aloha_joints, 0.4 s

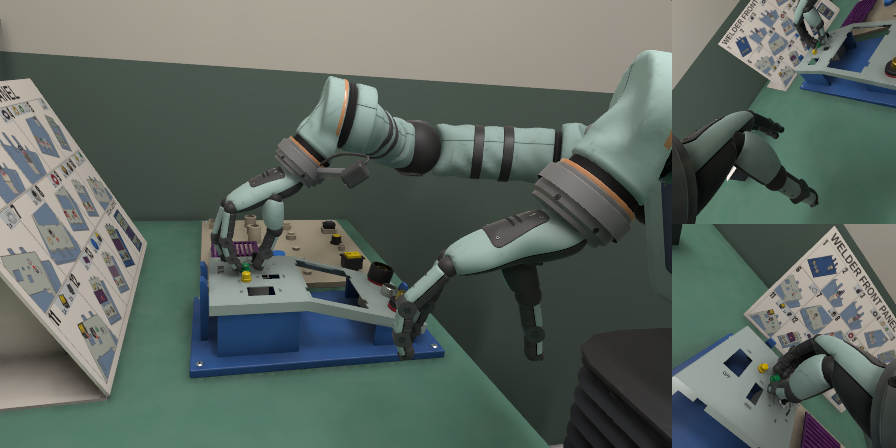R joints 95 49 -54 91 82 -96 83, 677 -99 77, 6 0 -100, 99 11 6, 13, tips 12 27 105, 20 51 105, 5 53 106. L joints 120 76 -83 132 97 -87 105, 503 133 103, 0 0 -100, -99 15 0, 81, tips 13 10 103, 17 -88 105, 3 -88 105. Torso joints 103. Base. Camera 661 447 294, -15 -94 -29, -99 13 7
[2.099, 1.331, -1.442, 2.309, 1.701, -1.516, 1.839, 1.00, 0.013, 0.010, 0.103, 0.017, -0.088, 0.105, 0.003, -0.088, 0.105, 1.651, 0.848, -0.946, 1.594, 1.428, -1.676, 1.455, 0.16, 0.012, 0.027, 0.105, 0.020, 0.051, 0.105, 0.005, 0.053, 0.106, 0.103, 0.000, 0.000, 0.000]

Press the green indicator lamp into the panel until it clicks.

[2.099, 1.331, -1.442, 2.309, 1.701, -1.515, 1.839, 1.00, 0.013, 0.010, 0.103, 0.017, -0.088, 0.105, 0.003, -0.088, 0.105, 1.682, 0.837, -0.941, 1.544, 1.490, -1.704, 1.429, 0.16, 0.013, 0.027, 0.105, 0.020, 0.051, 0.106, 0.005, 0.053, 0.106, 0.103, 0.000, 0.000, 0.000]
